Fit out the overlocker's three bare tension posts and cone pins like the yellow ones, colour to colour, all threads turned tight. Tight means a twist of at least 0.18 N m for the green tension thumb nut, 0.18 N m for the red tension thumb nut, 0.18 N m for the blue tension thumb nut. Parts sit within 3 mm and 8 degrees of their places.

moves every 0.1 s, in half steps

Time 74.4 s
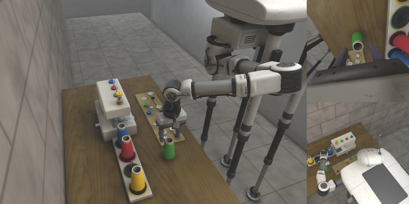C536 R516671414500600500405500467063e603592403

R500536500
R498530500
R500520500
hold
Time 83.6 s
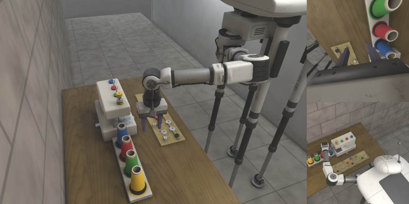C536 R498661420500600500403500477053e587594423

R506510527500534500500
R506512529500538500500
R506512529500538500500
R506512529500538500500
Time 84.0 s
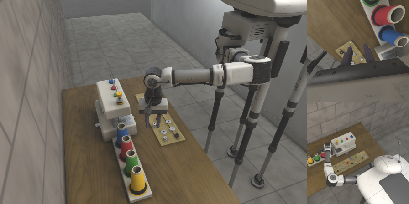C536 R499664426500600500400500505033e588595423

R507512531500538500500
R507512531500538500500
R504512530500540500500
R504512530500540500500
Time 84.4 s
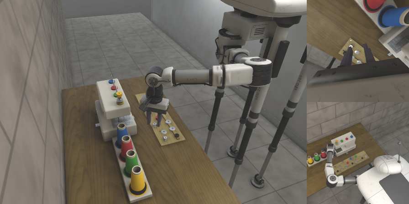C536 R500666433499600500406500534033e589597422

R507512531500538500500
R507512531500538500500
R507512531500538500500
R505512532500538500500
